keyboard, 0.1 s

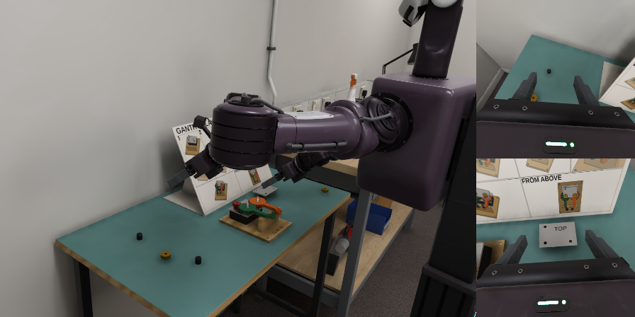R 161 534 1250, -60 67 44, 59 0 81, 103. L -125 395 910, -71 65 28, 36 0 93, 65. Base. Camera 604, 2 35 94, 100 -6 0

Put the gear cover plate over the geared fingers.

R> a1 f5 w1
